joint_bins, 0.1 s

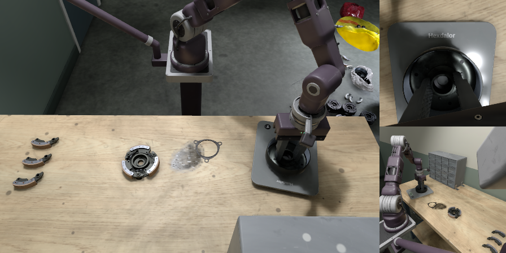R joints -45 42 -1 95 2 44 42, 452 264 41, 0 0 -100, 0 -100 0, 36. Camera 871 22 678, -63 -2 -78, -2 100 -1

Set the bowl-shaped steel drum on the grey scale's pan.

128 128 128 128 128 128 128 120
